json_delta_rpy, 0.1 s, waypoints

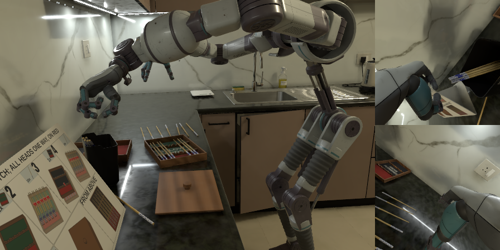R 676 -332 1067, 0 0 -100, 100 0 0, 119, tips 21 -14 152, 30 130 154, 6 130 154. L 918 420 1058, -7 69 -72, -99 -16 -6, 2, tips 24 -42 134, 27 -75 136, 9 -54 93. Base. Camera 814 1361 1284, -16 -95 -28, -98 18 -4

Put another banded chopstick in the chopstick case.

{"right": {"position": {"x": -0.3, "y": 0.0, "z": -0.9}, "rotation": {"roll": 0.2, "pitch": 0.0, "yaw": 0.0}, "index": {"index_x": 0.0, "index_y": -0.1, "index_z": 0.0}, "middle": {"middle_x": 0.0, "middle_y": -0.1, "middle_z": 0.0}}, "left": {"position": {"x": 2.9, "y": -6.6, "z": -8.0}, "rotation": {"roll": 0.1, "pitch": 1.1, "yaw": 1.0}, "thumb": {"thumb_x": 0.1, "thumb_y": -0.2, "thumb_z": -0.9}, "index": {"index_x": 0.0, "index_y": 0.0, "index_z": -0.1}, "middle": {"middle_x": 0.0, "middle_y": 0.0, "middle_z": 0.1}}, "base": {"forward": 0.1, "left": 0.4, "turn_left": 0.0}}
